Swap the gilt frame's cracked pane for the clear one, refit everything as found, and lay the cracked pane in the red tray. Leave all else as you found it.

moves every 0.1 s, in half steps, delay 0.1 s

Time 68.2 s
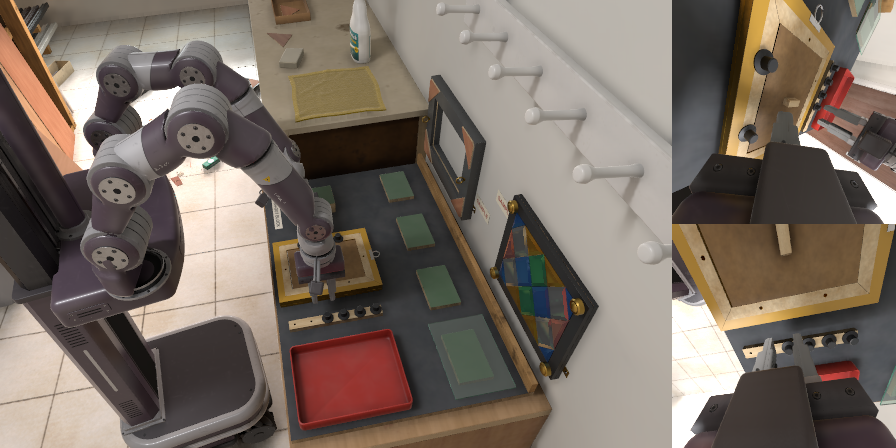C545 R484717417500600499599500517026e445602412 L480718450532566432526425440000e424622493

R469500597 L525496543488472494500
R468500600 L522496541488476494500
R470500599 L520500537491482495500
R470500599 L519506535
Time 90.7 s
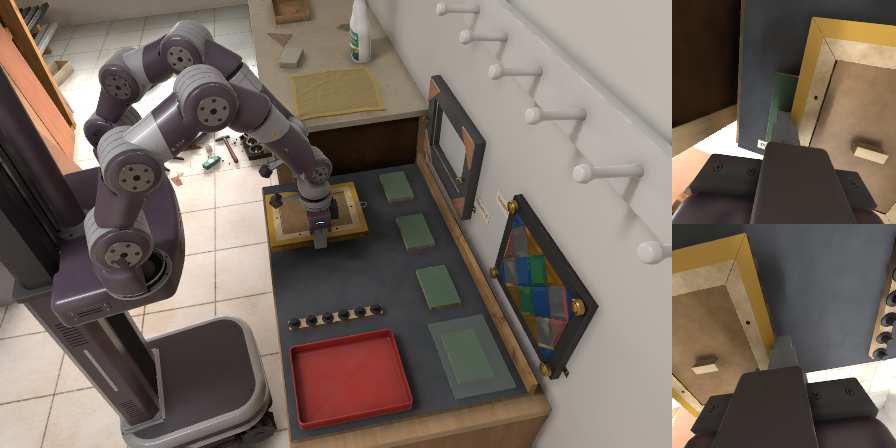C545 R482716455500600498517498401000e442606435 L474716504510595528517526405000e421608492

R484494596 L487494575
R489500574 L489500552499502498500
R493504550 L493506528
R496502529 L498504505
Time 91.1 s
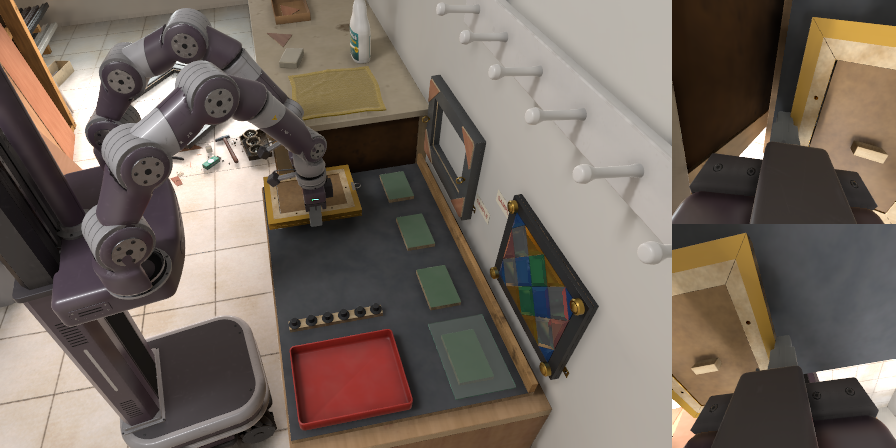C545 R479717470500600497517497402000e441609442 L471716519510595528517526405000e420608500

hold
hold
hold
R502506513 L501508488
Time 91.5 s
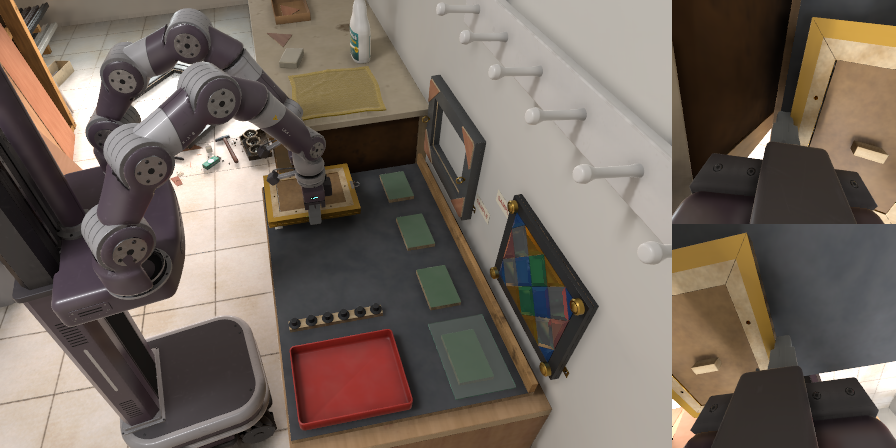C545 R479717471500600498517498402000e441609443 L471717520510595529517527405000e420608500

R502520513 L502522490
R501532511 L502534490
R501534511 L501536488
R499528512 L498532487
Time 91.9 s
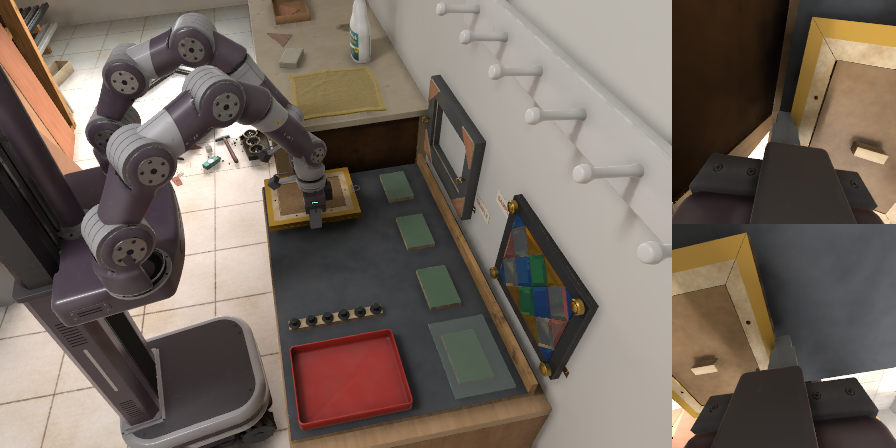C545 R479723472500600498517498402000e443614445 L471723521510595529517527405000e423613500

R499518512 L501520488
L501508488
R501498511 L501500488
hold
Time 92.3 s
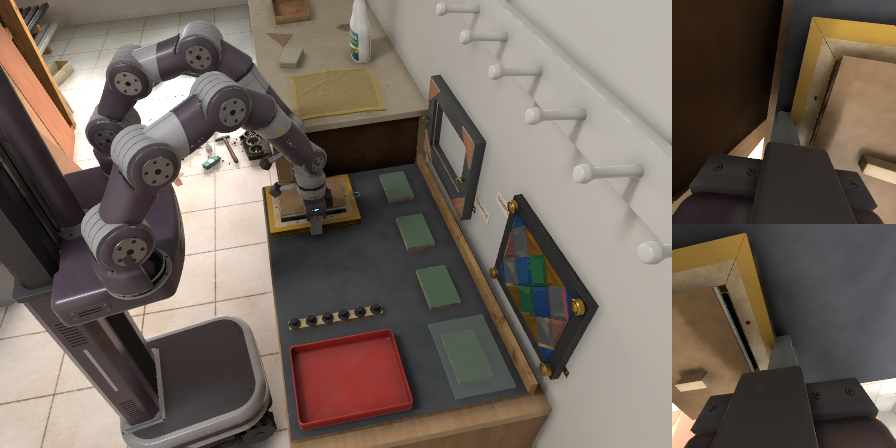C545 R479727472500600498517498402000e444615445 L471727521510595529517527405000e425615500

hold
R502496504 L500498496
R504496498 L499496503
R503494492 L499494507
R501490488 L498490510
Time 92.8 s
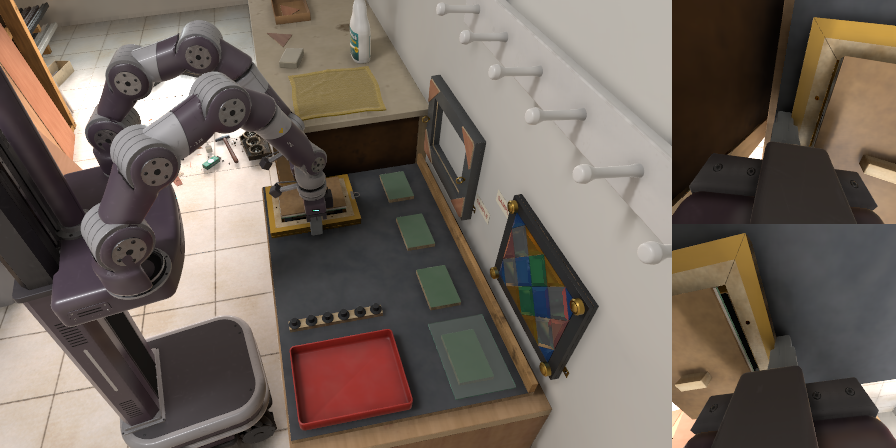C545 R479727471500600499517499402000e445615444 L471727521510595528517526405000e424615501

R500484491 L496474506
R498474496 L496460502
R498462501 L499452494496500502500
R497456504 L499456485493500503500
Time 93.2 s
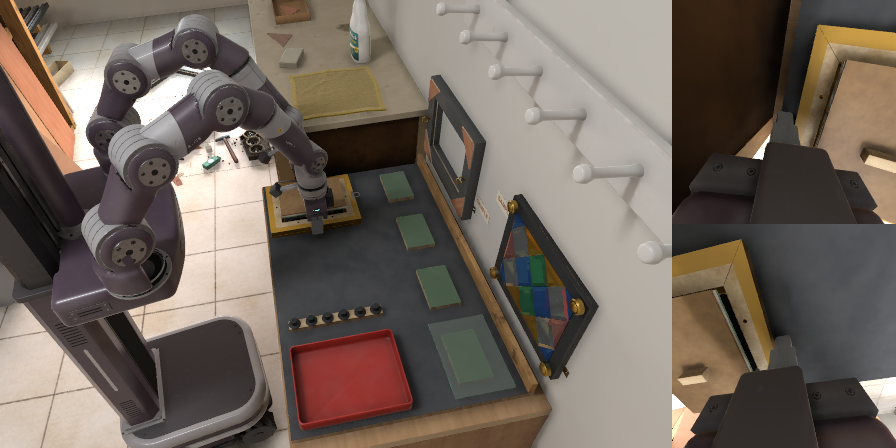C545 R479723470501600500517500401000e443612442 L471721522511596528516526405000e421610502

R496460515 L502470472485498505500
R495472527503500501500 L504484462475498508500
R493484541504500500500 L505496455467498509500
R491494546505500502500 L505502455465498510500
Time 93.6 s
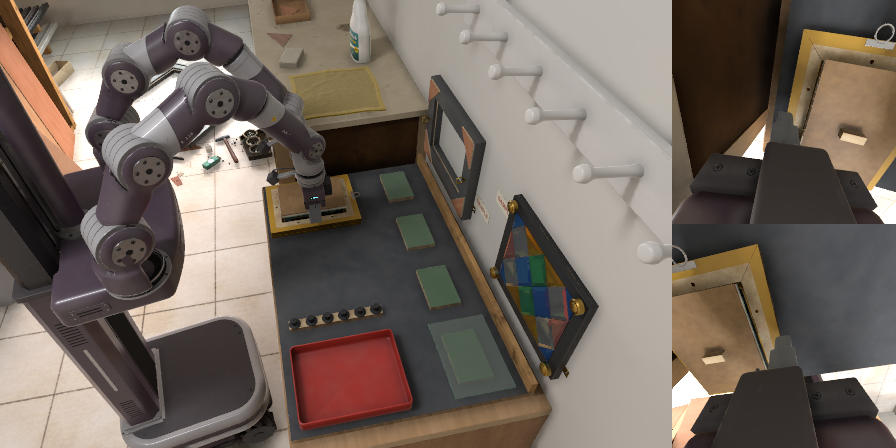C545 R479716474500600501517501402000e440609443 L472716516506599515516514402000e421608502

R490500540505500502500 L504506462470498508500
R493506528 L501508475480500505500
R497506517 L500510487487500502500
R497508508502500499500 L498510492494500501500
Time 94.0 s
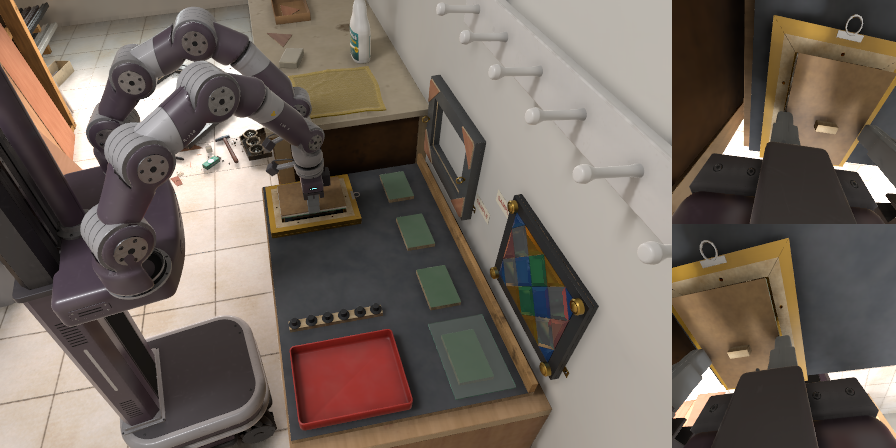C545 R477717482500600504517504402000e440611446 L473717510501600497517497401000e423610504

hold
L498504496
hold
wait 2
R499496498 L498498496
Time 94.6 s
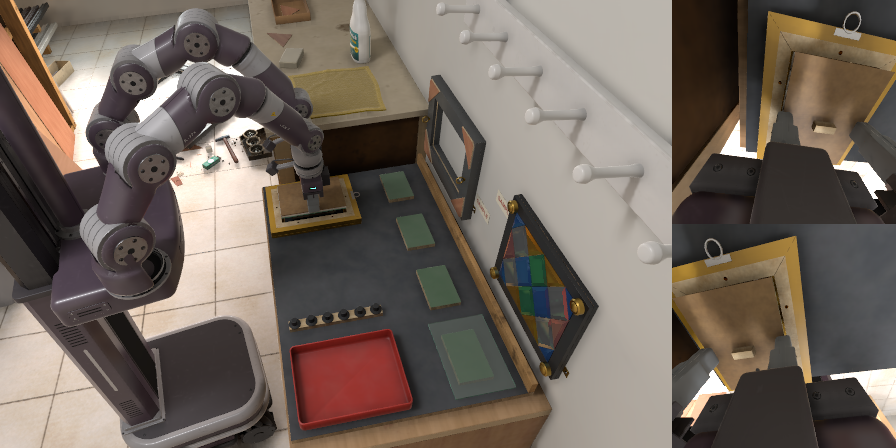C545 R477717482500600505517504402000e440611447 L473718509501600496517496402000e424610505

R498492496 L498494501
R500492482 L497492517
R500496469 L498496532
R501504475 L498504528500502500500
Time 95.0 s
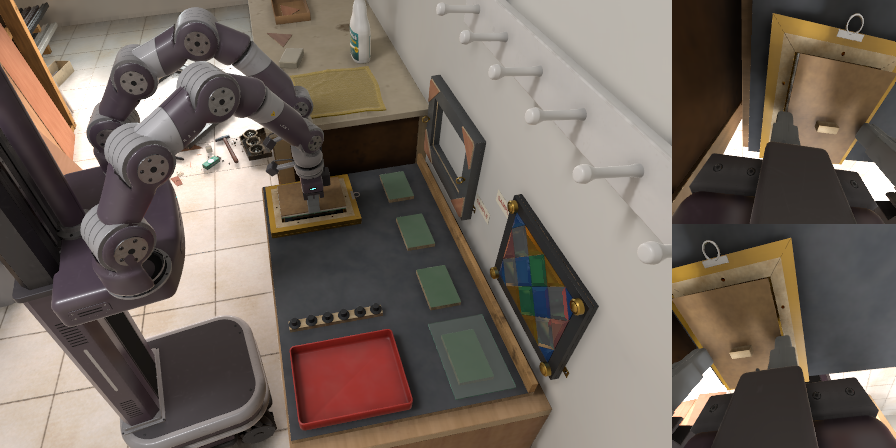C545 R478716479500600505517505402000e440610445 L472717513501600495517495402000e423610507

R500512491 L499512512
R499514498 L498514501
R498510501 L498510496
R498504505 L498502492
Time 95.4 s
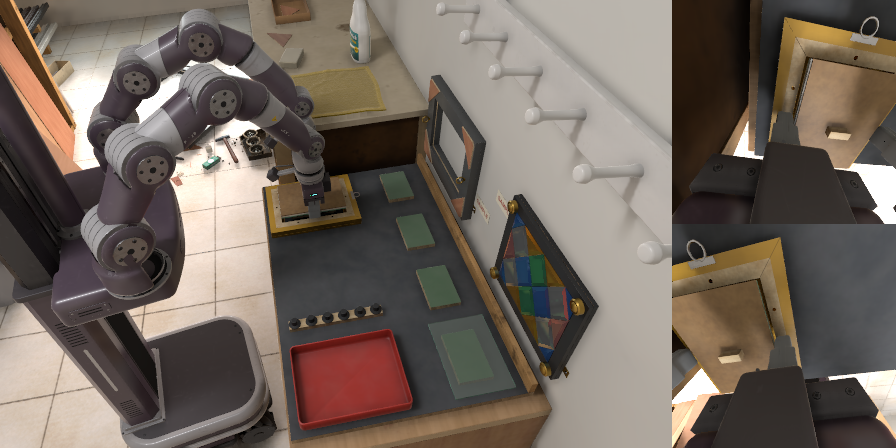C545 R478719478500600504517504402000e441611445 L473720514500600495516495401000e424612508

R497500508 L499500489
R496498511 L500498487
R497498512 L500498487
L501498488
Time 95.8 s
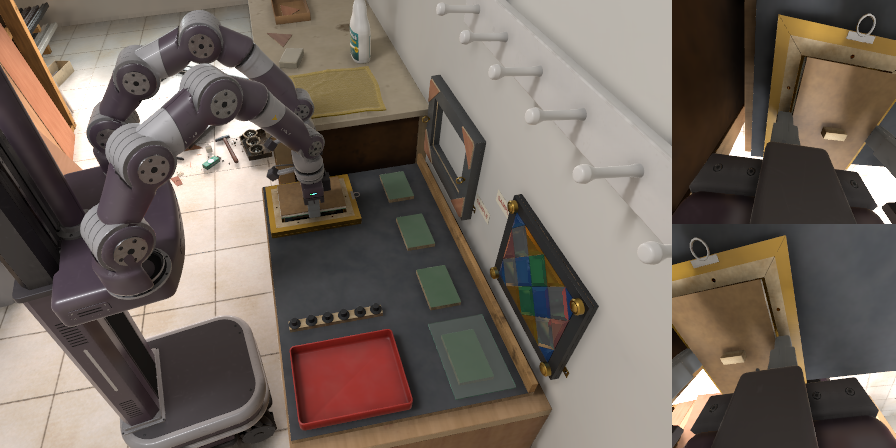C545 R478719480500600504517504402000e441612446 L473720513500600496516496401000e424612506

R498496510 L501496488
R498484505 L500484487
R500472500 L501472479497500499500
R501474479 L503476461
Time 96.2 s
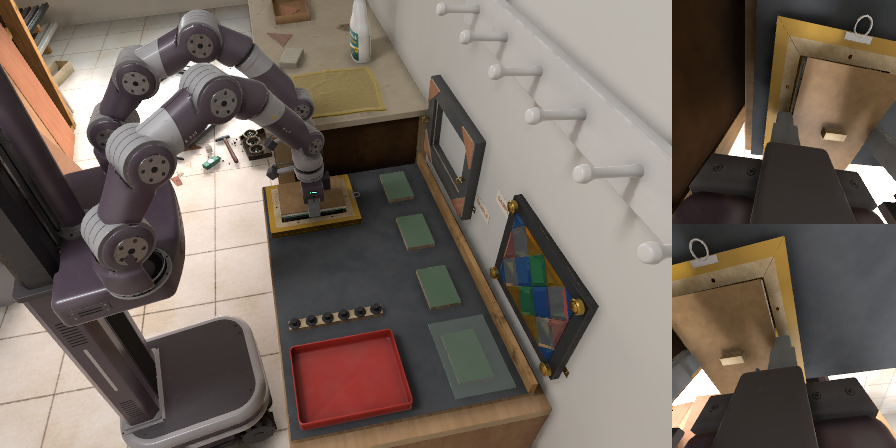C545 R478717479500600503517503401000e440610445 L473717512500600497516497401000e424610505

R506484457 L507488437
R512494432 L513496412
R516498417 L517498396
R515500411 L516500390
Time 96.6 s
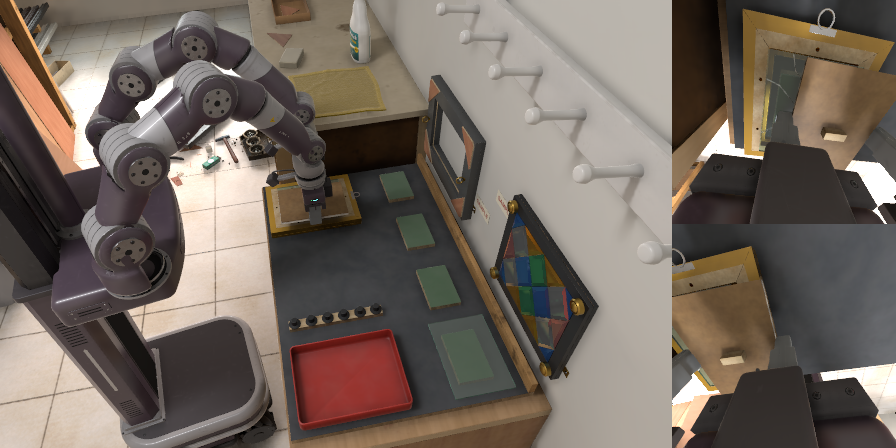C545 R480716465500600503517503402000e441606437 L475716497500600497516497401000e425610497

R515500411 L516500390
R517498410503500501500 L518500389
R516498408 L518500389
R514500409 L517502388
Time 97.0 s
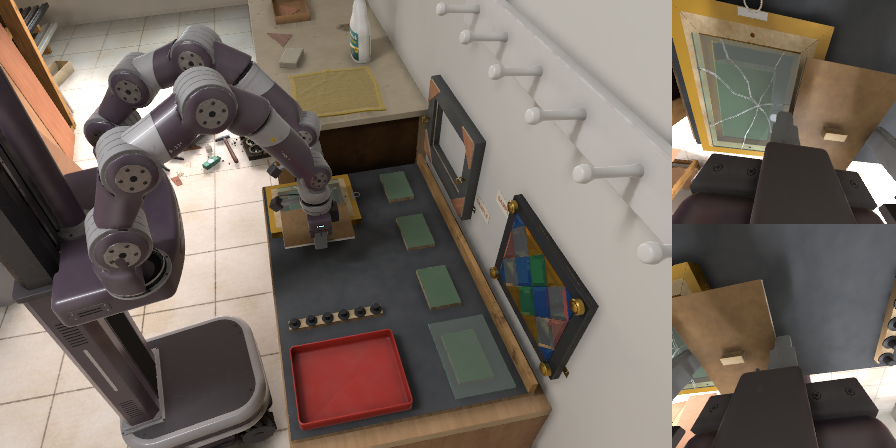C545 R484716444500600504517503402000e444604426 L478717477499600498516498401000e426613486

R514504413503500501500 L515504393495498498500
R510516429 L513514407
R509530449 L512526428
R504536476 L507534454
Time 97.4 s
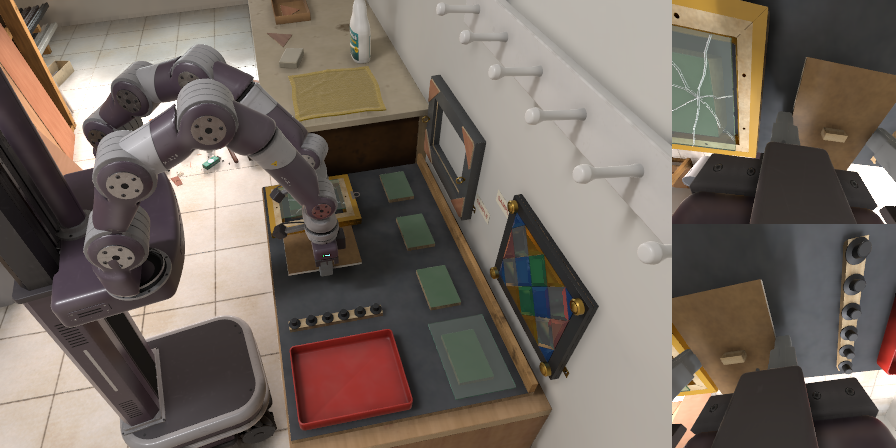C545 R487720428500600504518504402000e448606417 L481721460499600498518498402000e429620477

R500532496 L503532474
R495518504 L501518484
hold
hold
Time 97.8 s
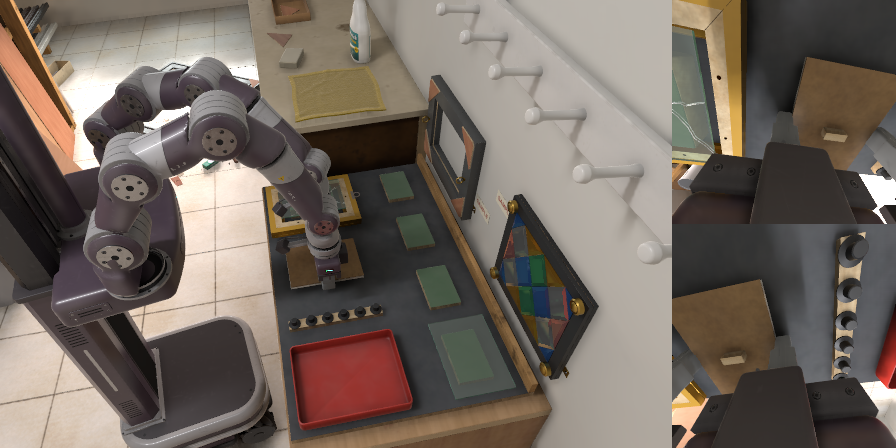C545 R487725426500600503518503402000e450609417 L481726458499600497518498402000e430623475

hold
R498498510
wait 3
R497506508 L500506491
R497516508 L501514493
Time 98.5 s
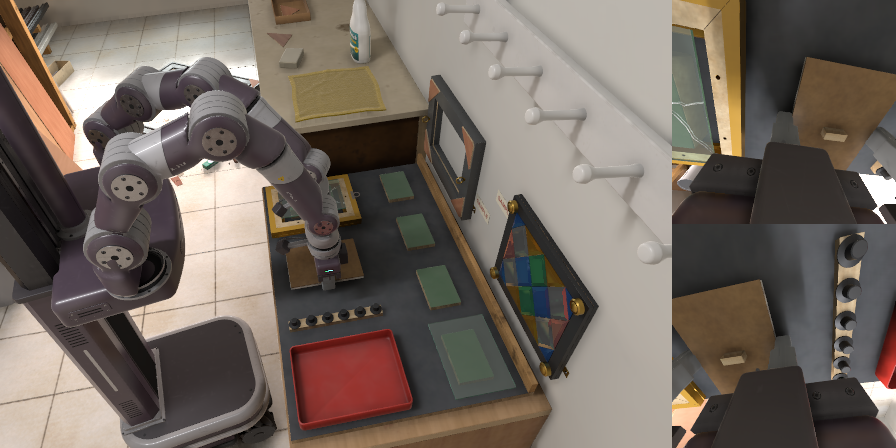C545 R487725426500600503518503402000e450609417 L481726458499600497518497402000e431623475

R497520508 L501518493
R497514508 L501512493
R497506508 L501506493
hold
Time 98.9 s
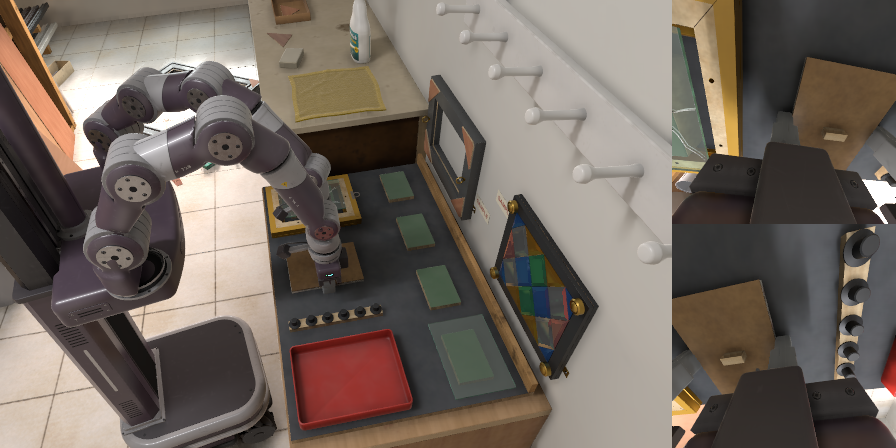C545 R488728426500600503518503402000e452611417 L481729458500600497518497402000e431625475

hold
R497500504 L500498496
R498498501 L499498498
R498496496 L497496504
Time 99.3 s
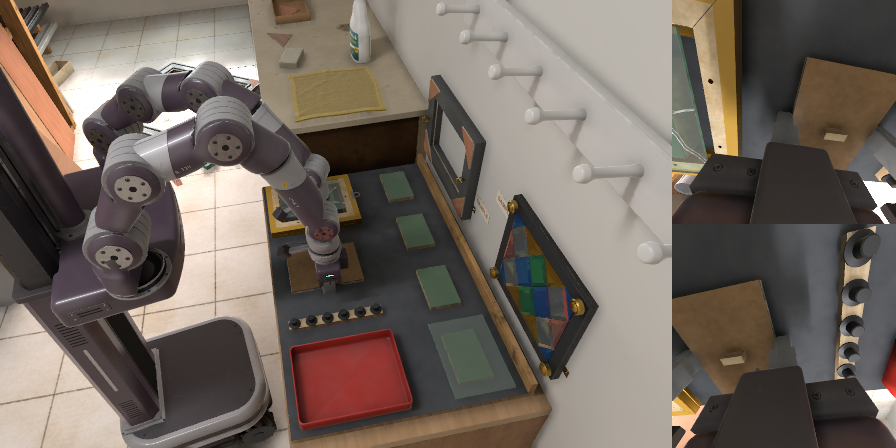C545 R488729425500600504518504402000e452612417 L481729458500600496517496402000e431625475

R498492492 L497492508
R498480492 L495478509
R497464499 L496460506
R495446509 L495442513
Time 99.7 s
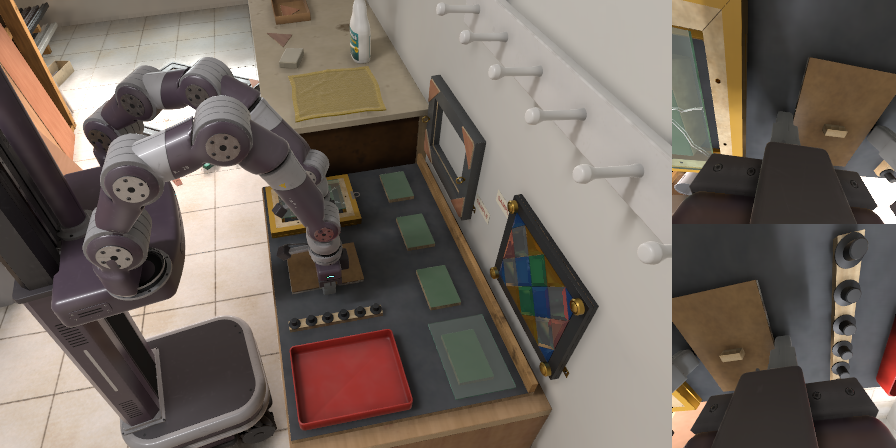C545 R488725424500600505517505402000e450609415 L481725459500600495517495402000e430622477

R494438520497500499522 L494434525502500499522
R491446542496500500500 L489446552
R488464563493500499500 L486466573503500501500
R486482582490500498500 L485486594505500502500
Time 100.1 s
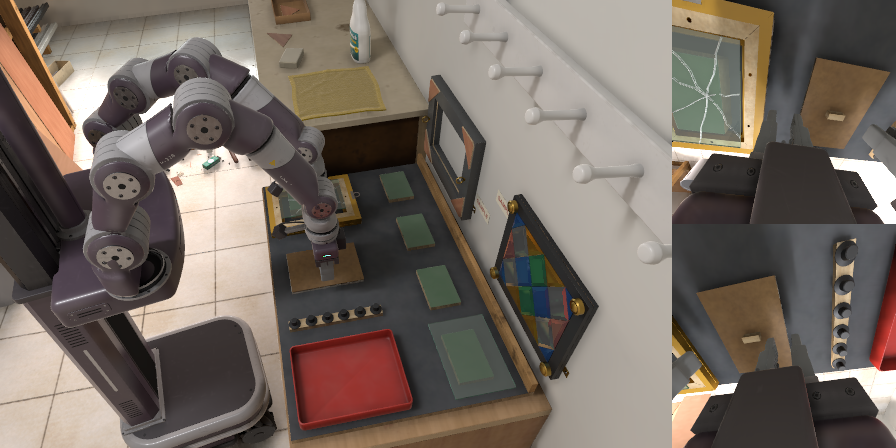C545 R486715432501600502517502402022e444603420 L480715469501600496517496402022e426613483

R484492592490500498500 L482496602
R483496595490500498500 L481500604505502502500
R481498594490500498500 L480500605507502501500
R481498594490500498500 L480500607507500501500
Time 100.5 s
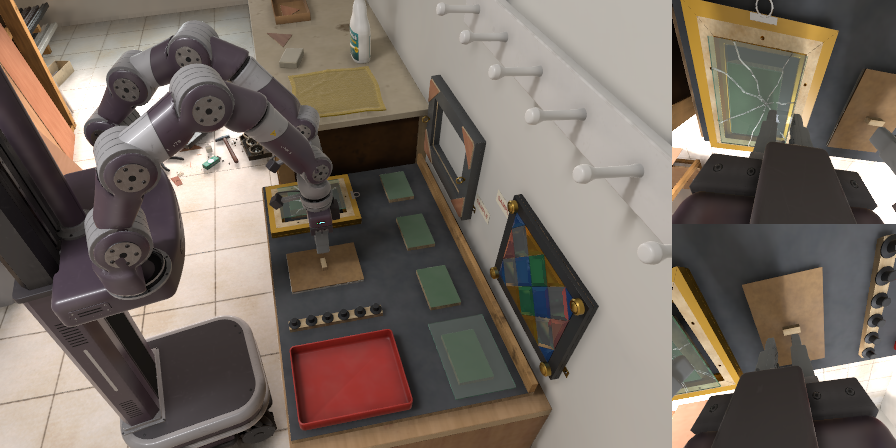C545 R483714451502600494517493402022e441604432 L476714490500600500516500401022e424610493

R482498593491500500500 L481502604507500501500
R485498589493502499500 L482500602
R485498580493502499500 L484500592504500500500
R488498559495500498500 L487500570504500500500
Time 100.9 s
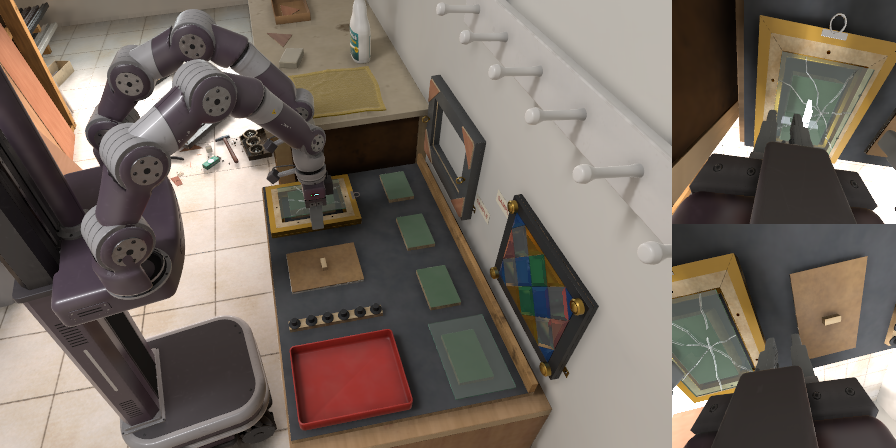C545 R479713470503599487516487402022e439609444 L473715511500600503516503401022e423609503

R491498537 L491500546
R495498518500500500500 L495498522
L498498505503500501500
hold
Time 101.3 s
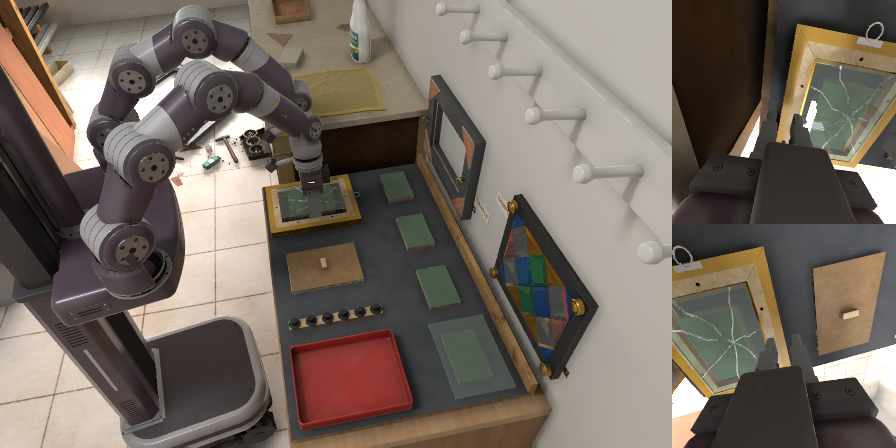C545 R478713475503599485516485403022e439611448 L472715517499600504516504401022e422609506

hold
hold
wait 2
R499500498
L499498498
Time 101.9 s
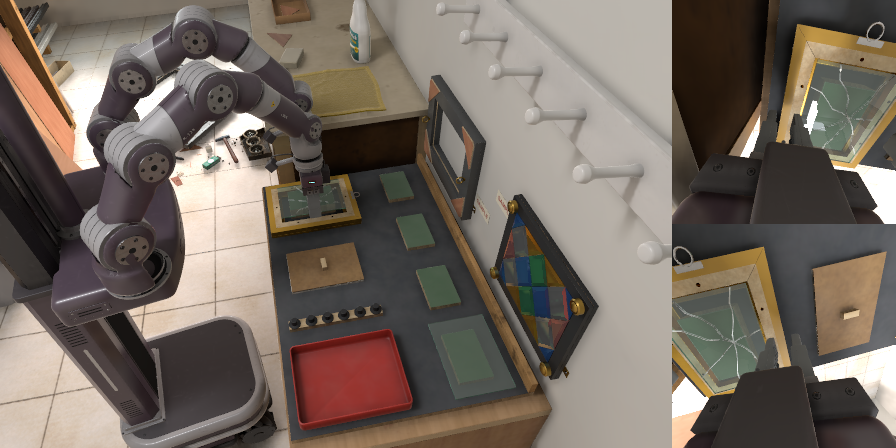C545 R478713475503599485516485402022e439611448 L472715517499600505516505401022e422609506

hold
R499498498
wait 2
R498510501 L498512496
R499524503 L496524497
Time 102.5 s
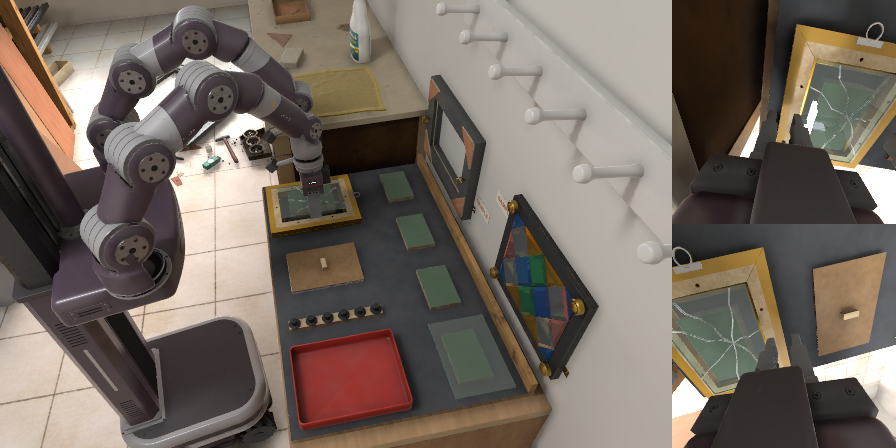C545 R478714475503599485516485402022e439611448 L472716517499600505516505401022e423610506

R499530503500498500500 L496530497502498499500
R499526503 L496524497
R496516506 L498514492
R495504509 L499504489
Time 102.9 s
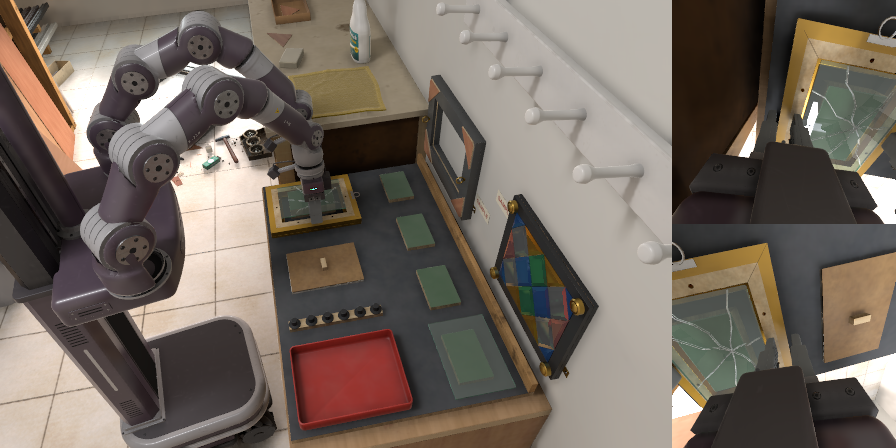C545 R479720476503599485517485403022e441615450 L472721516499600505517505402022e425612505

R496498511 L500498487
R497498512 L501498484
R497498512
R498496510 L501496488
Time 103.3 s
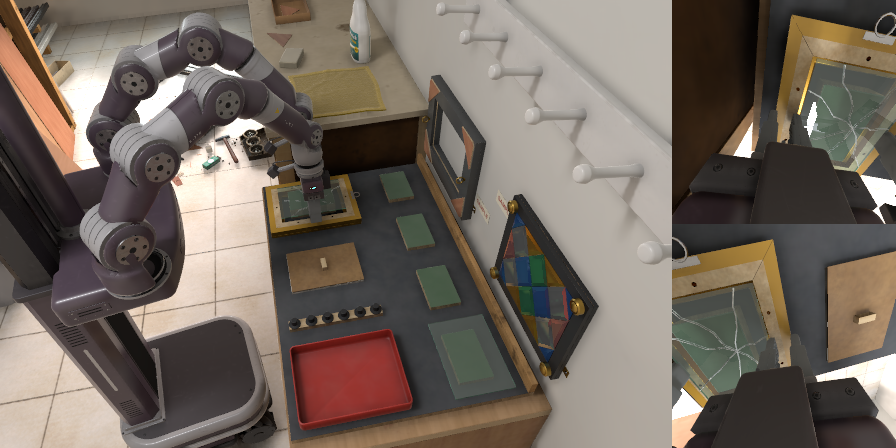C545 R478720477503599484517484403020e440616451 L472721515499600506517506402020e425613504

R499482507502498499500 L499484489497498499500
R500468504503496501500 L498470486497496499500
R500462491504494500500 L494464474497494499500
R499468474504494500500 L490468456497494499500
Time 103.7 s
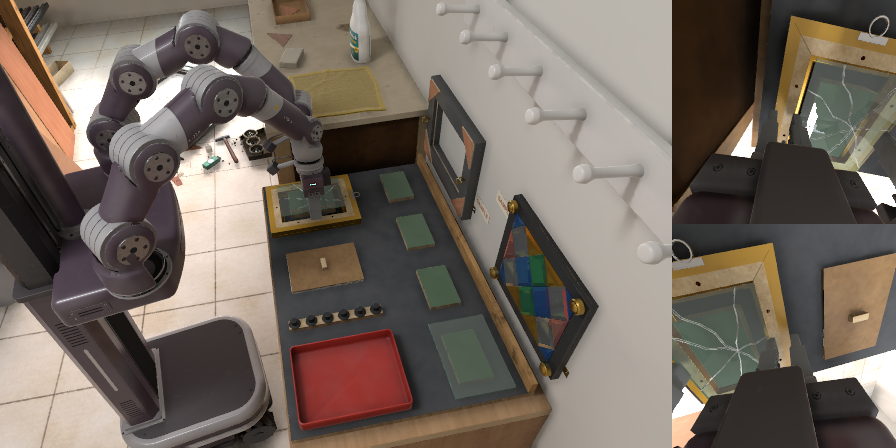C545 R478716476503599484519483403020e439613449 L471717513499600506519507402020e423610503

R496478451504492500500 L488480433497492499500
R497486433504490500500 L485488414497490499500
R495492420504488500500 L484494401497490499500
R493492417503488501500 L484494397496490500500
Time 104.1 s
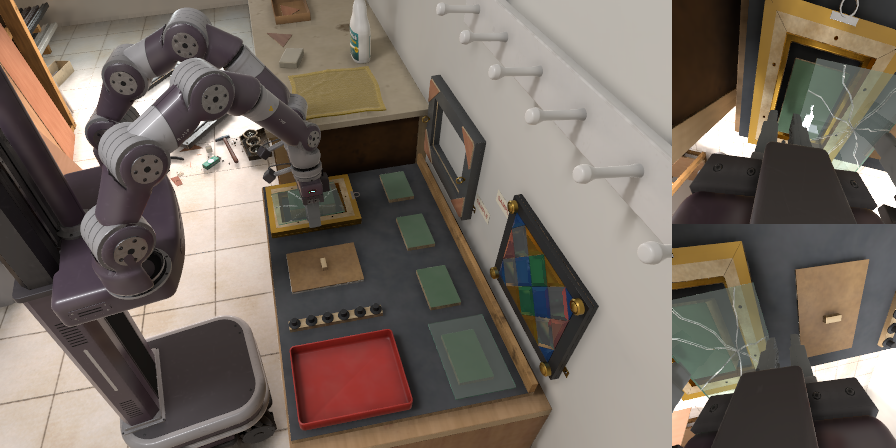C545 R478713462504599485526484405020e438606441 L468715499499600507526507404020e420607495

R493494421502490499500 L484494401496490500500
R494494432502490499500 L487494413496490497500
R496494451 L490494434496492497500
R496496469503496501500 L494496452
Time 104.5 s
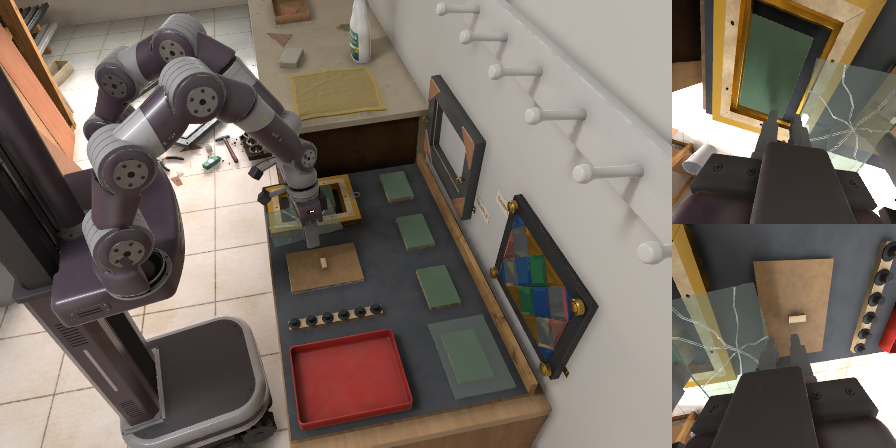C545 R478713447505599485532484407020e437602433 L465714482498600507533507406020e419606486

R497496488 L498496472
hold
hold
hold
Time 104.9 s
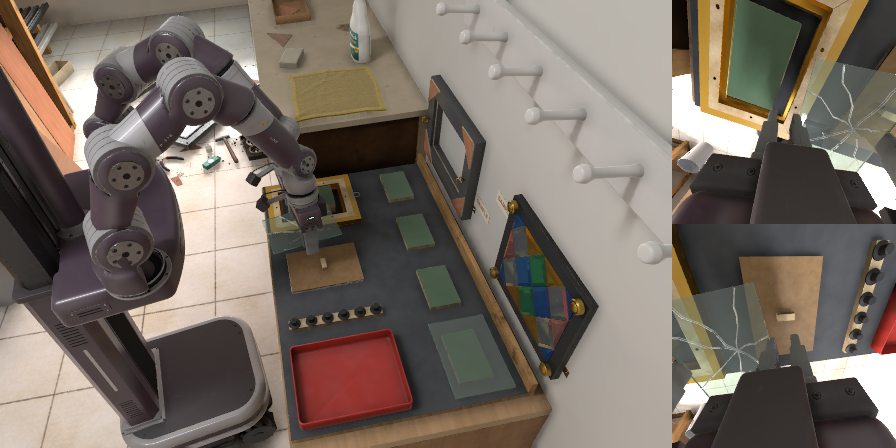C545 R478713444505599485533484407020e437601431 L465714480498600507533507406020e419606485

B500497499
B501490497
B501478494
B502466490
